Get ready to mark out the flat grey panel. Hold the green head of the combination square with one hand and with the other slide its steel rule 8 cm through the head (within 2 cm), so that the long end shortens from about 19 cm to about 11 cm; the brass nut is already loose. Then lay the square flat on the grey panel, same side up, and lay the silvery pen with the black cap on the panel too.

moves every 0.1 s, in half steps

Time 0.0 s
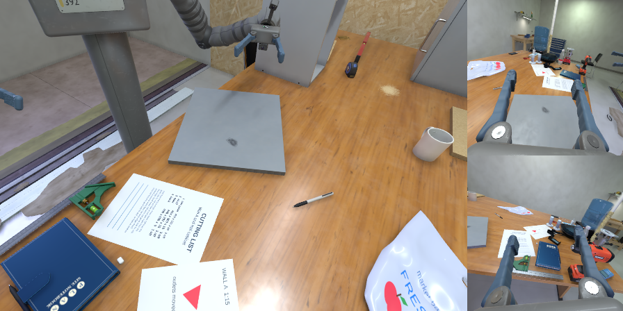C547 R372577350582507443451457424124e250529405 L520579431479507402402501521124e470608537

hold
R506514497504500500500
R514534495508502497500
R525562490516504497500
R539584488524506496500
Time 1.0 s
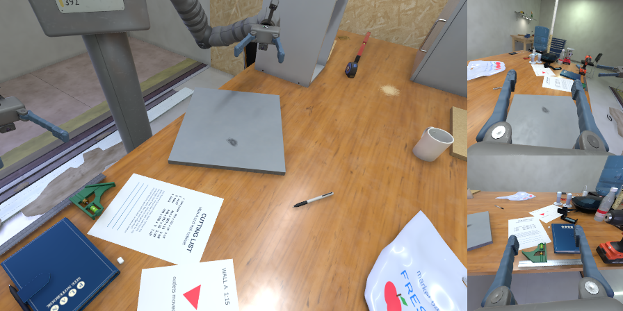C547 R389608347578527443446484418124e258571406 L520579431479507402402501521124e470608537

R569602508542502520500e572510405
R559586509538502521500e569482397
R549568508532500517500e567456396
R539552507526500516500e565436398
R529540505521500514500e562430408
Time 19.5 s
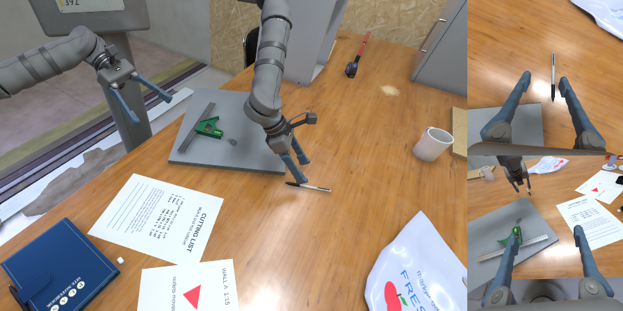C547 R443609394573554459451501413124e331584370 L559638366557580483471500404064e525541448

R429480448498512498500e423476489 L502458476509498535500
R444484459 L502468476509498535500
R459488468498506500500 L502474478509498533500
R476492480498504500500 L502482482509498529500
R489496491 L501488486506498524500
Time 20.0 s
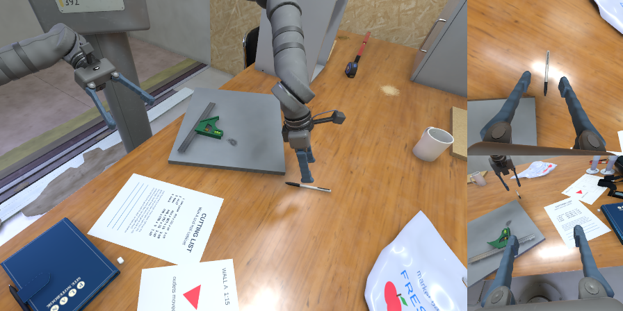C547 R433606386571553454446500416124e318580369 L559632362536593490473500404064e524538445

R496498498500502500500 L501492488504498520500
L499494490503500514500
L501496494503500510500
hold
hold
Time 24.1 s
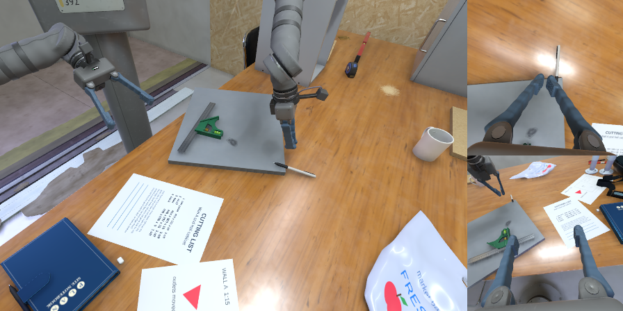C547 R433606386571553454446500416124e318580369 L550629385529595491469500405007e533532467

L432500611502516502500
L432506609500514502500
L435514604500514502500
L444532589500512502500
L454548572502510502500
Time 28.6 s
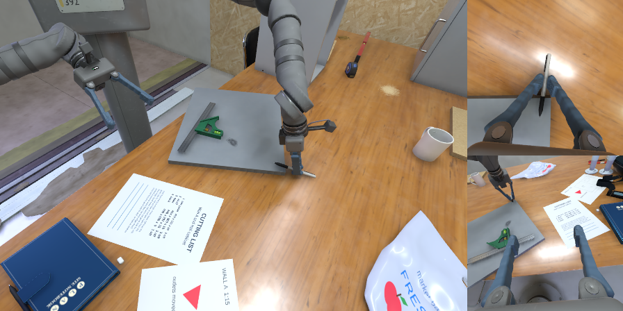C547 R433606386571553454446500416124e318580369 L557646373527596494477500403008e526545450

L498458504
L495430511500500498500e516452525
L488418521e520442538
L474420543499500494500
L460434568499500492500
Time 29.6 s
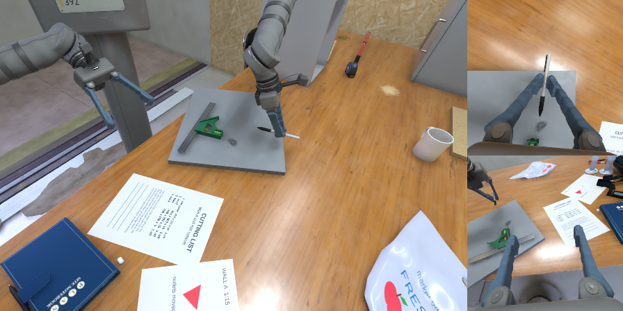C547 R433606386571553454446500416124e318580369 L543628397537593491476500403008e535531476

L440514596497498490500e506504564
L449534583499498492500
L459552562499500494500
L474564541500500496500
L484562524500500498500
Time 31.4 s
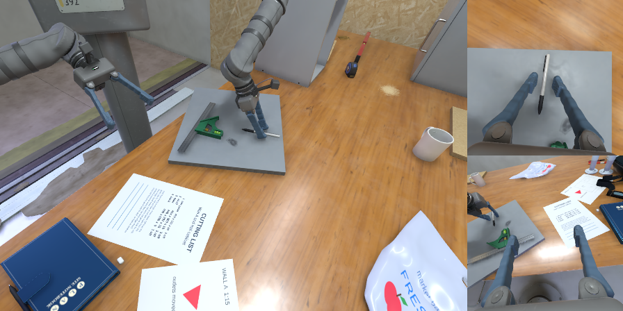C547 R433606386571553454446500416124e318580369 L532643415543590490477500403034e536537483

hold
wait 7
L500492502
L500470500
L500438498500500498500e502474520
L498408498e503464530
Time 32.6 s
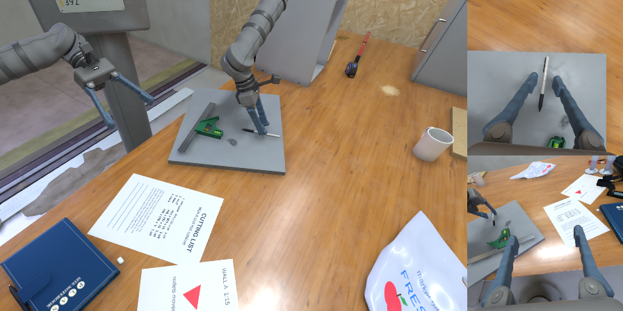C547 R433606386571553454446500416124e318580369 L532638415543590490477500403034e536536485

L494390497499500494500e501460530
L488382495499500492500e500462524
L485388493499502490500e499466514
L483400491499502488500e498468504
L485418493499500490500e498472498
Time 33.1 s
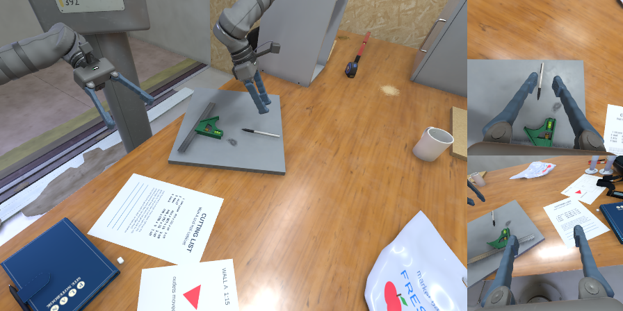C547 R433606386571553454446500416124e318580369 L529613414548587488476500403034e536528490

L488434495499500492500
L492454497499500494500
hold
hold
hold
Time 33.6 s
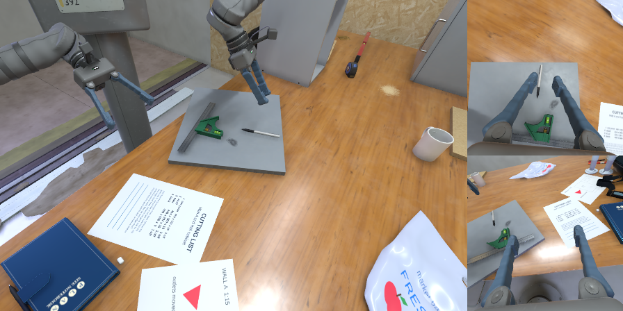C547 R433606386571553454446500416124e318580369 L528605413551585487476500403034e536525489

hold
hold
hold
hold
hold
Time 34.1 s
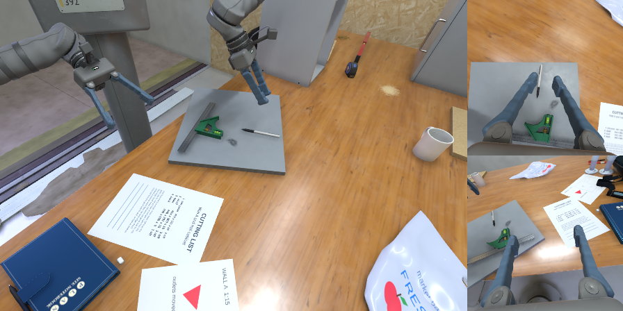C547 R433606386571553454446500416124e318580369 L528605413551585487476500403034e536525489

hold
hold
hold
hold
hold
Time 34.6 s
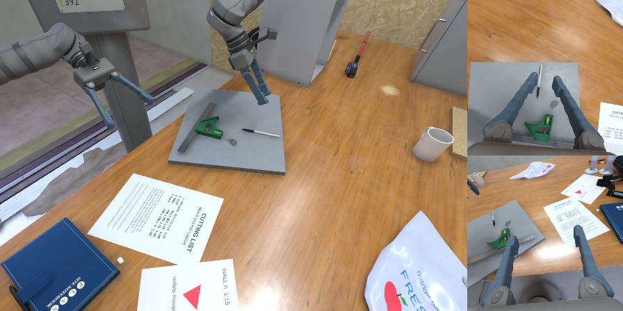C547 R433606386571553454446500416124e318580369 L528605413551585487476500403034e536525489

done
